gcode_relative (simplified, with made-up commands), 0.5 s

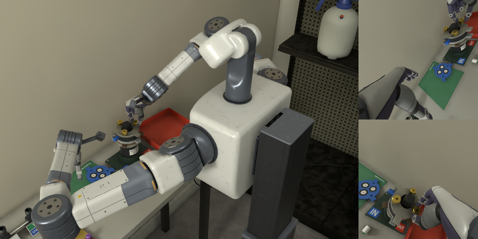R 546 -63 181, 0 0 -100, 100 0 0, 8, tips 15 31 124, 15 64 125, 7 44 65, -10 41 57, -21 41 52. L 520 262 190, 0 0 -100, -91 41 0, 96, tips 15 12 123, 21 -106 124, 4 -106 125, -13 -107 122, -28 -104 102. Base. Camera -473 859 1227, 52 -60 -61, -76 -65 -1

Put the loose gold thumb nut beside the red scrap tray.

T1 G91 G1 X-4.9 Y-7.8 Z21.0 A0.0 B0.0 C0.0 S0.0
T1 M100 (middle) 0.0 1.0 -0.7
T1 M100 (ring) -0.6 2.4 -0.9
T1 M100 (little) -0.3 0.9 -0.9
